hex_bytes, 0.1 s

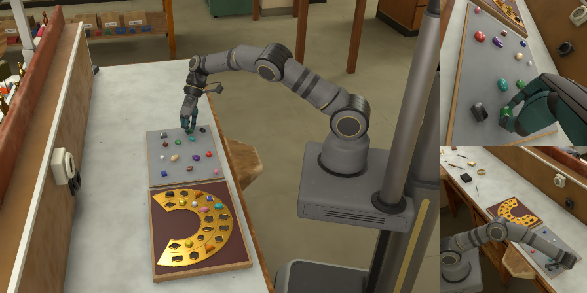R -122 796 1245, 0 100 0, -50 0 -86, 6, tips 13 25 104, 13 52 105, 6 37 56. Base. Camera 808, -1 57 82, 100 3 0

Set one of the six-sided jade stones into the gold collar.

80680778D800800800FFF800800800800800800800800800800800800
